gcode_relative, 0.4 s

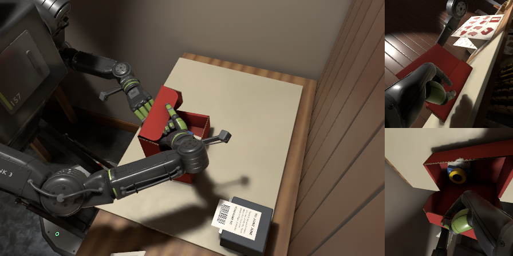R 416 140 181, -70 70 16, -15 7 -99, 0, tips 18 30 124, 18 42 122, 6 45 63, -10 43 57, -22 42 51. L 339 150 57, 69 -33 -64, -36 61 -70, 4, tips 15 -33 124, 16 -61 126, 7 -44 75, -10 -40 66, -21 -39 60. Base. Camera 710 -359 895, -23 53 -81, 93 36 -3

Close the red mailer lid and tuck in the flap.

T1 G91 G1 X1.9 Y0.1 Z9.3 A0.2 B-7.4 C0.1 S0.0
T2 G91 G1 X0.0 Y0.0 Z0.0 A0.0 B0.0 C0.0 S4.1
